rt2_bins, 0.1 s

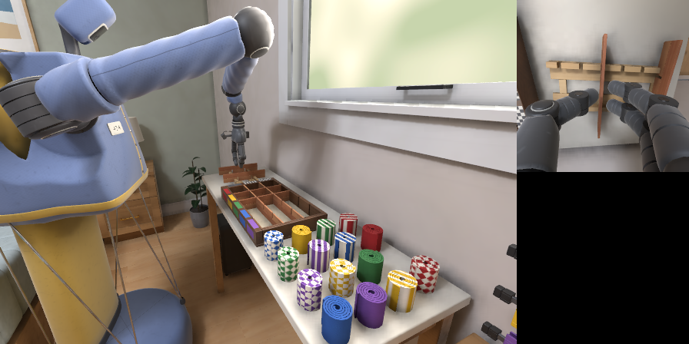R 574 245 102, -1 7 -100, -20 98 7, 12, tips 0 -18 176, 15 17 178, -15 17 178. Base. Camera 530 -929 434, 11 94 -31, 99 -12 -3

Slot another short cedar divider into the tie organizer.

0 132 130 118 128 128 128 235 128 128 128 128 128 128 128 128 128 128 128 128
